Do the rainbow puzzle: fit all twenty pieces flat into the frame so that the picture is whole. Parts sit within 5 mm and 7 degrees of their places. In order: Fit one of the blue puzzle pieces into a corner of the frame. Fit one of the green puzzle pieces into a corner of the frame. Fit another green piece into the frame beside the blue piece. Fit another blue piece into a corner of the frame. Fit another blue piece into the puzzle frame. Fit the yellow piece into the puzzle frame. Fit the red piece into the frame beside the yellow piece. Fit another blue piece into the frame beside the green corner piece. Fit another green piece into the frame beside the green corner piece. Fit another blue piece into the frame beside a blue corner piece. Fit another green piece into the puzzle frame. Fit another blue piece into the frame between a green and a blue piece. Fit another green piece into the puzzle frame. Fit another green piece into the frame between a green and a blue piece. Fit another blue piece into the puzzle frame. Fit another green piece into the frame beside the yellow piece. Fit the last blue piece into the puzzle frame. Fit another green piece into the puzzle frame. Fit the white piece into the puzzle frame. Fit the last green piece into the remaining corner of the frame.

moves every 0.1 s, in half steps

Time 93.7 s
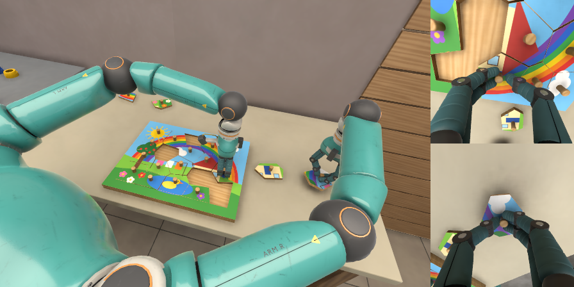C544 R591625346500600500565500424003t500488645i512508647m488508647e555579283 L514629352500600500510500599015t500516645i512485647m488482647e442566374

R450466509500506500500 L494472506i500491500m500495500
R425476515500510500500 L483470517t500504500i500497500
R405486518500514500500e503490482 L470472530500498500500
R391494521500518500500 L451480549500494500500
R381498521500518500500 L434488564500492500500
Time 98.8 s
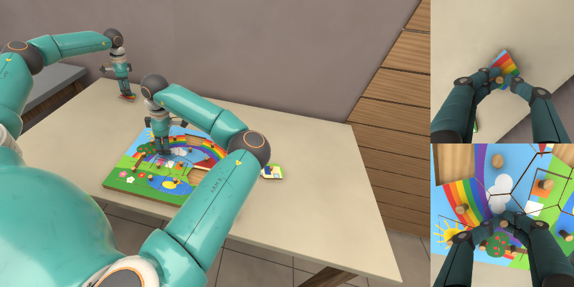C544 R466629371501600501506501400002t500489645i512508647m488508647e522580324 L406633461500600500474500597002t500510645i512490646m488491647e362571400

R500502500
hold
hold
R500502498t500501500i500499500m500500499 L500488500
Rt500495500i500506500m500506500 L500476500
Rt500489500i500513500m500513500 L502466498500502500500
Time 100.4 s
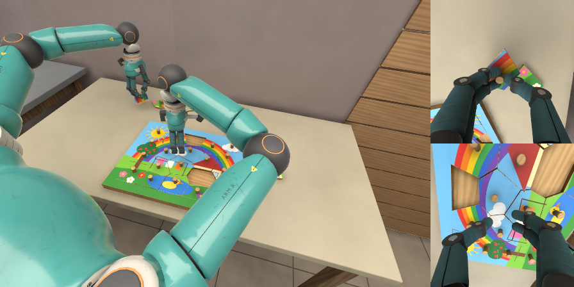C544 R481621369500600500504500400031t500476645i512523646m488524646e531577317 L431620439500600500558500582002t500510645i512490646m488491647e366565399

R619500485500504500500 L572500436498572498500
R621500485500504500500 L570500438498572498500
R621502485500506500500 L570500436500572500500
R621502485 L572500436500572500500
R621502485500504500500 L572500436500572498500e550494501
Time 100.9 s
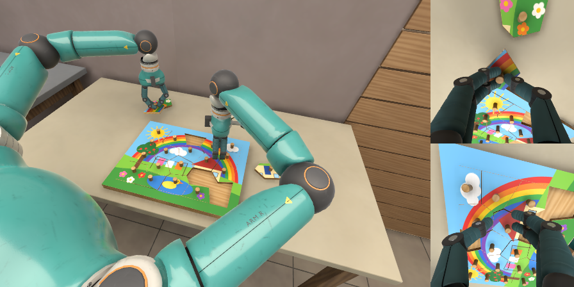C544 R513621364500600500500500400030t500476645i512523646m488524646e547578300 L450620421500600500596500527002t500510645i512490646m488491647e378565401

R621500485500506498500 L572500438498572498500
R619500485498506498500 L570500436498572500500
R613500485500504500500 L570500436500572500500
R603502486500504500500e514490467 L572500438500572498500
R585502489e509492477 L572498438500572498500
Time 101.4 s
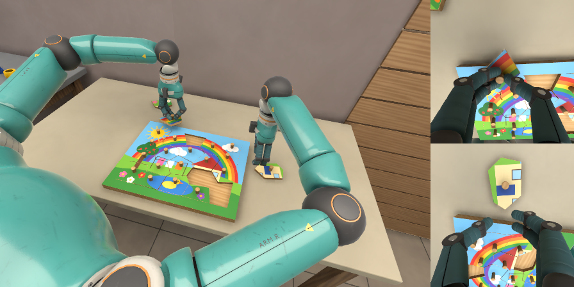C544 R545622359499600500495500400030t500476645i512523646m488524646e553578287 L470620403500600500592500460002t500510645i512490646m488491647e394565400

R566500492500502498500 L570500438500570498500
R544504495 L565502442500566500500
R524504497 L557502448500558500500
R510504499 L546508459500546498500
L532514470500534498500
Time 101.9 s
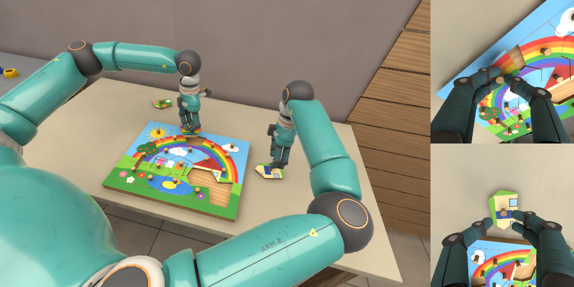C544 R556622358500600500494500400030t500476645i512523646m488524646e554578285 L486621388500600500555500417002t500511645i512490646m488491647e411567396

R498500502500502500500 L517522483500520500500
L509522491500510500500
R500500500 L504516498
hold
hold
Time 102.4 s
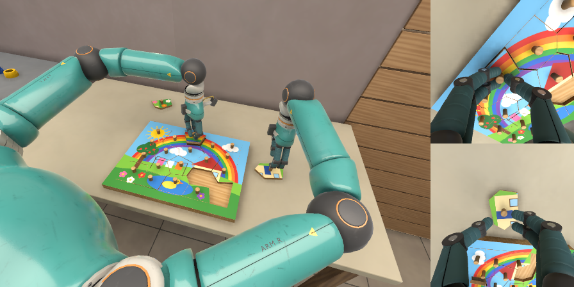C544 R556622358500600500493500400030t500476645i512523646m488524646e554578285 L489625386500600500546500411002t500511645i512490646m488491647e414569395

hold
R500512500t500504500i500496500m500496500 L500504500
R500526500 L500508500502500500500
R500534500t500504500i500495500 L500512500
R498536500t500504500i500496500m500496500 L500514500
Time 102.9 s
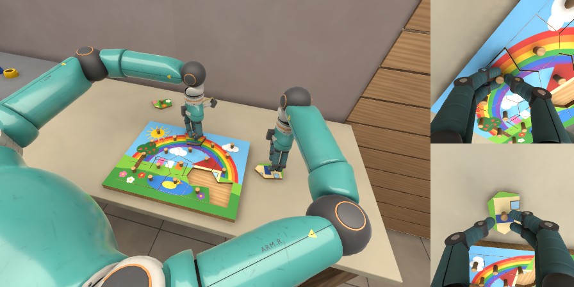C544 R556628358500600500493500400022t500480645i512519646m488520646e554580285 L489627386500600501547501411003t500511645i512490646m488491647e414570396

R498532500t500504500i500496500m500496500 L500514500
R500526500t500504500i500495500 L500510500
Rt500504500m500496500 L500506500
R500504500t500504500i500495500m500496500 L500506500
Rt500504500i500495500
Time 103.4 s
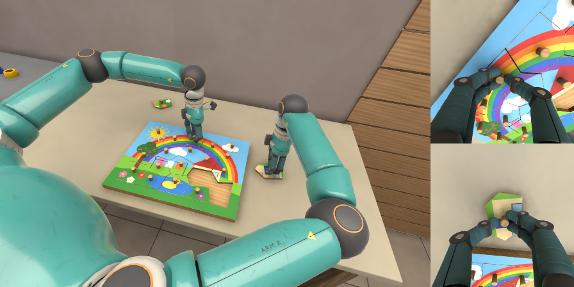C544 R555632358500600500493500400010t500486645i512513646m488514646e554582285 L489630386500600501546501411003t500511645i512490646m488491647e414571396

Rt500504500i500495500m500496500 L500504500
Rt500504500i500495500m500496500
Rt500504500i500495500m500496500
Rt500502500i500495500m500496500
Ri500499500m500500499
